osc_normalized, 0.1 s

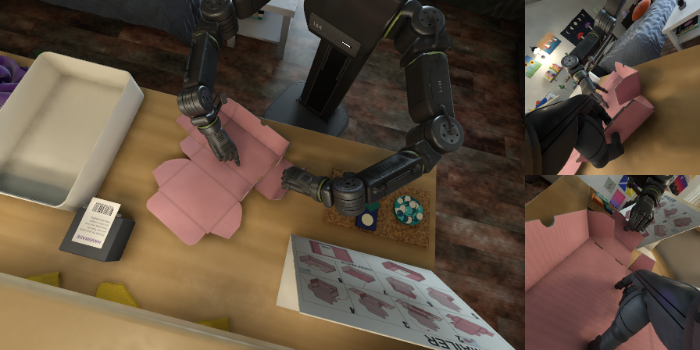R 627 -17 10, 1 -1 -100, 16 99 -1, 61, tips 13 -11 102, 13 89 104, 5 36 62, -8 34 55, -18 33 50. L 592 191 50, 14 -20 -97, 0 98 -21, 0, tips 15 -28 90, 17 -40 88, 5 -38 55, -8 -35 48, -18 -35 43. Base. Camera 815 219 711, -28 -15 -95, -63 77 6

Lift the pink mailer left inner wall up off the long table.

[0.000, 0.000, 0.000, 0.000, 0.000, 0.000, -0.12, 0.000, 0.000, 0.000, 0.000, 0.000, 0.000, 0.000, 0.000, 0.000, 0.000, 0.000, 0.000, 0.000, 0.000, 0.000, 0.001, -0.040, 0.008, 0.071, 0.000, 0.000, 1.00, -0.001, -0.003, -0.010, 0.000, -0.006, 0.007, 0.000, 0.000, 0.000, 0.000, 0.000, 0.000, 0.000, 0.000, 0.000, 0.000, 0.000, 0.000]
